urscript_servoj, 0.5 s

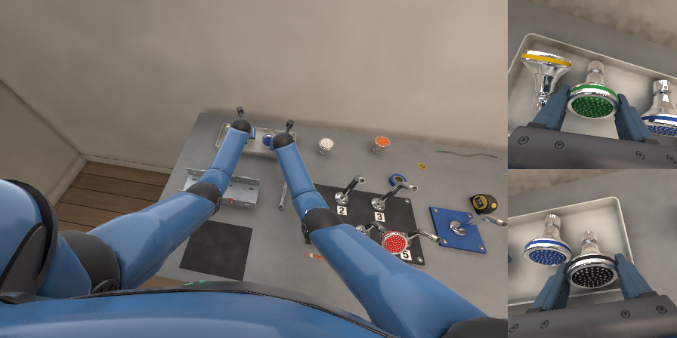R joints -23 35 53 -16 -56 -152, 718 5 47, 58 0 -82, 0 -100 0, 64. L joints -6 35 54 -9 -55 -164, 757 177 46, 57 7 -82, 12 -99 0, 64. Torso joints 686. Base. Camera 98 13 799, 54 10 -84, 19 -98 0
servoj([-0.4070, 0.6122, 0.9326, -0.2741, -0.9860, -2.6518]) # right
rq_move(80) # right
servoj([-0.0978, 0.6062, 0.9417, -0.1554, -0.9548, -2.8689]) # left
rq_move(80) # left
set_torso([0.686])
set_base([0.000, 0.000, 0.0000])

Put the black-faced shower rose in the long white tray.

servoj([-0.4067, 0.6203, 0.8774, -0.2817, -0.9425, -2.6370]) # right
rq_move(95) # right
servoj([-0.0978, 0.6154, 0.8858, -0.1598, -0.9111, -2.8596]) # left
rq_move(95) # left
set_base([0.000, 0.000, 0.0001])
